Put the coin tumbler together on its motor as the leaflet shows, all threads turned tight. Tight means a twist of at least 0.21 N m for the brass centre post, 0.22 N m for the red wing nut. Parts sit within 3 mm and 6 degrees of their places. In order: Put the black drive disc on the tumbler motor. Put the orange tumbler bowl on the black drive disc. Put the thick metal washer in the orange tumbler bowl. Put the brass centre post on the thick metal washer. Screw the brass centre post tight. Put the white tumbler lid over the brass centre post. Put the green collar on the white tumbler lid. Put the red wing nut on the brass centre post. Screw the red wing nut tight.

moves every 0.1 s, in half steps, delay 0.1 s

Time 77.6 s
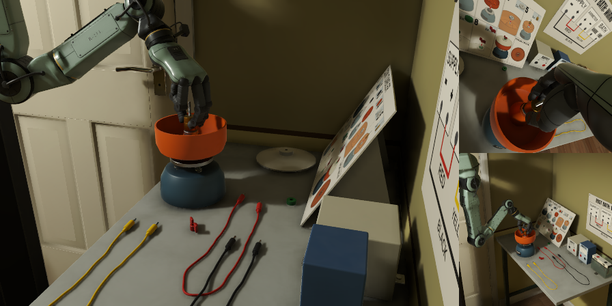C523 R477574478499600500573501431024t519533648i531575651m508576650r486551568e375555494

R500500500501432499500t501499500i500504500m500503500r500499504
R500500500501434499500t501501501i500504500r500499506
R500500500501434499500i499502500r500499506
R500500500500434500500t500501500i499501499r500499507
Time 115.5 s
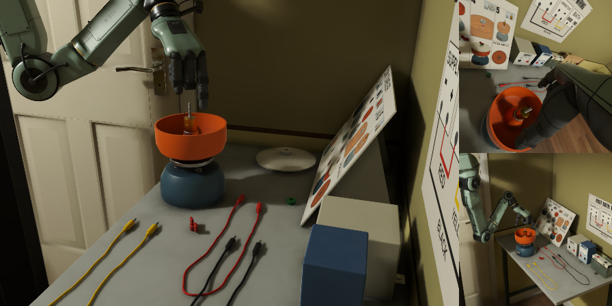C523 R477561478500600500546500411082t520488647i520625648m508553591r486548580e390554496

Rm500500499
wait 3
R512506508
R525512517
R534516525500492500500
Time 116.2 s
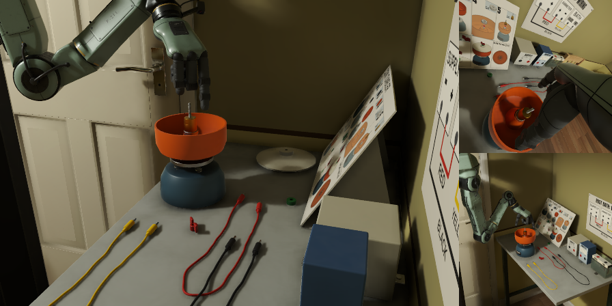C523 R478562479500600500546500411082t520487647i520625648m508552590r486548580e390554496

R542520531500484500500t500507502i500492502
R551526539500478500500t500511502i500488502
R560530544500474500500t500513501i500486501
R567534548501470499500t500513500i500488500
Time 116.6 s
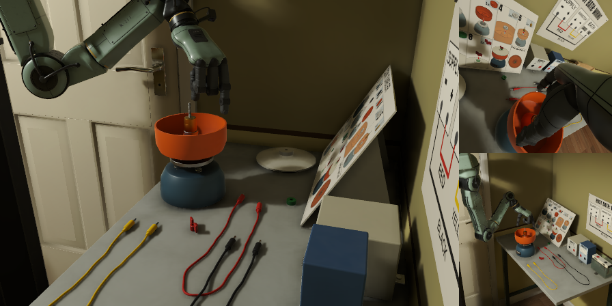C523 R489568487499600500557500418070t520495649i520616650m508552590r486548580e394553497

R573536553501466499500t500510500i500490500
R575536555501464499500t499510500i499490497
R575536555501466499500t500509496i500489491
R575538555503466497500t500510489i501489486
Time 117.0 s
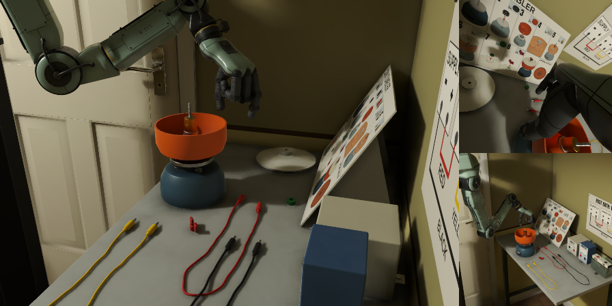C523 R504576499498600499576501435049t520508649i519601648m508552590r486548580e401552499

R575540555503466497500t501510484i502492486
R573544553501466496500i501497492
R572546552501466496500t501505490i501498494
R566550549501466499500t501502496
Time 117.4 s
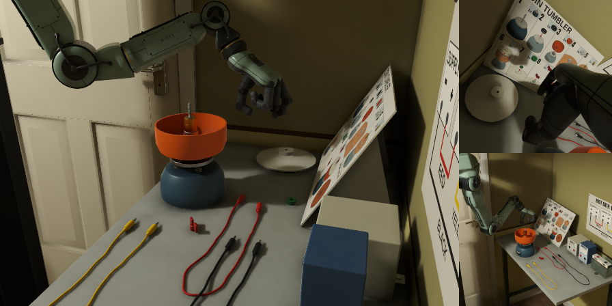C523 R521585511498600500590501457033t521520633i521591633m508552590r486548580e410549502

R560552544501468499500t501502496
R551552536503470497500t501501498
R541550529501474496500
R529548521501484496500
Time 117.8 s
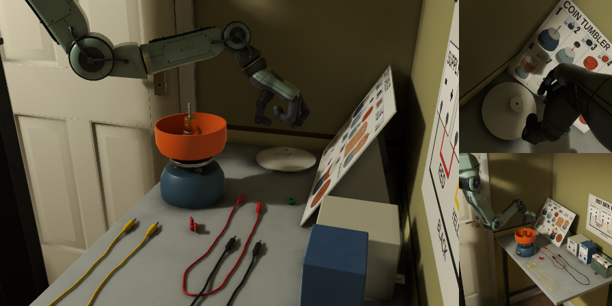C523 R533597520498600499598502479029t522523629i522590630m508552590r486548580e419545504

R519546515503492497500
R512536508
R506528503
R501516501
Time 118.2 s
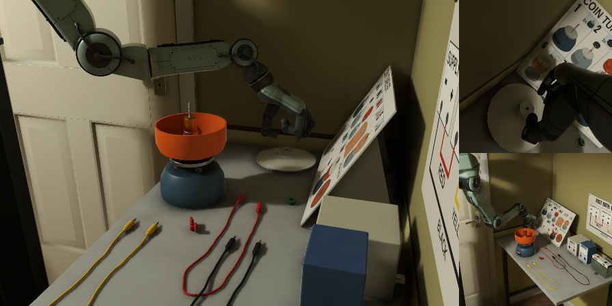C523 R537606523499600500599501485029t522523628i522590630m508552590r486548580e423542505

hold
hold
hold
R501516499
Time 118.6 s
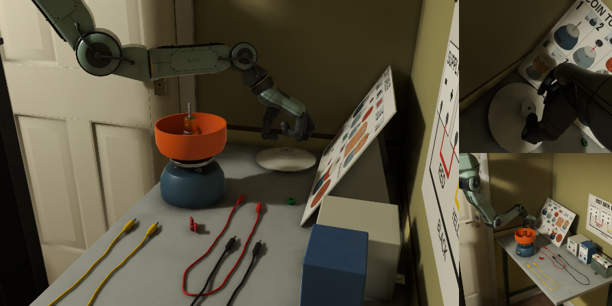C523 R537607523499600500599501484029t522523628i522590630m508552590r486548580e423542505

R500530497
R500532497
R500528500
R500522500
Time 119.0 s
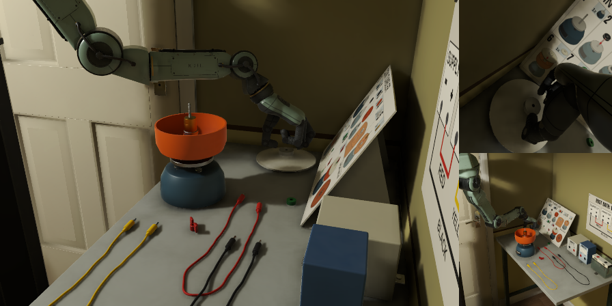C523 R537613523499600500599501484029t522523628i522590630m508552590r486548580e424542505

R500518500
hold
hold
hold
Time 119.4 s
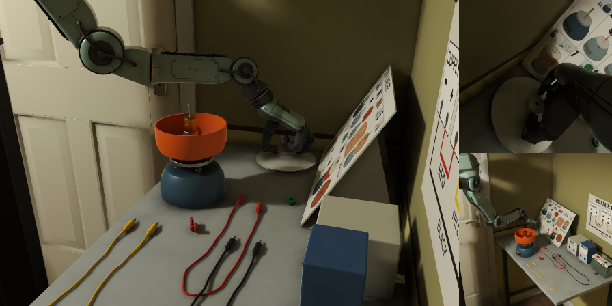C523 R537616523500600500599501484029t522523628i522590630m508552590r486548580e424541505

hold
Rt500503500i501496500
Rt500504500i501495500
Rt500504500
Rt500504500i500495500
Rt500504500i500495500
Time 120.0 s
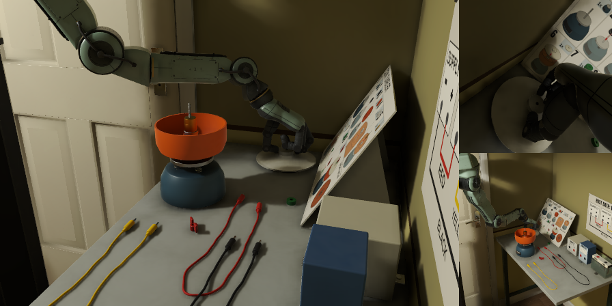C523 R537616523500600500599500484024t522526629i523586630m508552590r486548580e424541505

Ri500495500
Rt500499500i500499500
Rt500501499i500497499m500500499r500500499
Rt501505498i501495498m500500496r500500496
Rt501507498i501494498
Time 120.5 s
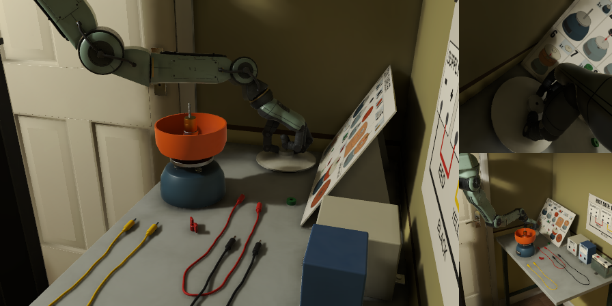C523 R537616523500600500599500484021t522527629i523582630m508552589r486548579e424541505

Ri501494498m500500496r500500496
Rt500507498i501492498m500500496r500500497
R500496500m500500496r500500497
R500488500m500500496r500501497
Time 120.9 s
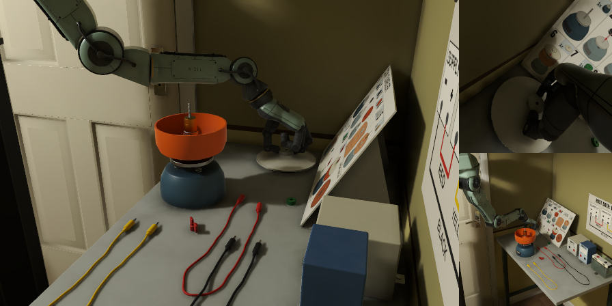C523 R537616523500600500599500484019t523529628i523582630m508553584r486548574e424542505

R500476500m500500496r500501497
R500466500
R500458500m500500497r500501497
R500452500m500501497r500501497
